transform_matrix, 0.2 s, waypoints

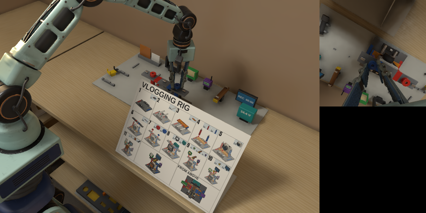R 613 -177 165, 2 0 -100, -70 71 -1, 25. Base. Camera -198 -658 912, 60 41 -69, 61 -79 5
matrix: -0.713 -0.701 0.017 0.613 -0.701 0.713 0.000 -0.177 -0.012 -0.012 -1.000 0.165; gripper: 0.025
base: 0.000 0.000 0.000

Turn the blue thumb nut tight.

matrix: -0.965 -0.261 0.014 0.610 -0.261 0.965 -0.009 -0.178 -0.012 -0.013 -1.000 0.165; gripper: 0.000
